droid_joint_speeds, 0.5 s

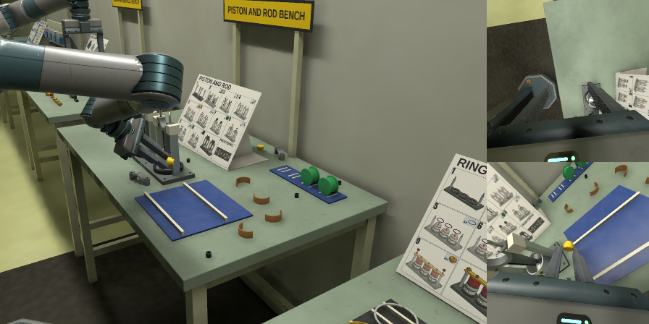R joints 86 32 -120 132 21 -85 -16, 578 -128 108, 71 3 -70, -51 -66 -54, 25. L joints 93 65 -73 117 100 -107 145, 501 379 329, 0 0 -100, 100 3 0, 100. Torso joints 802. Base. Camera 124 -1273 604, 50 77 -38, 84 -54 1

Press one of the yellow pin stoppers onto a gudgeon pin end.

[0.08, -0.66, -0.20, -0.12, 0.23, -0.16, -0.62, 1.00, 0.00, 0.00, 0.00, 0.00, 0.00, 0.00, 0.00, 0.22, 0.000, 0.000, 0.000, 0.000]
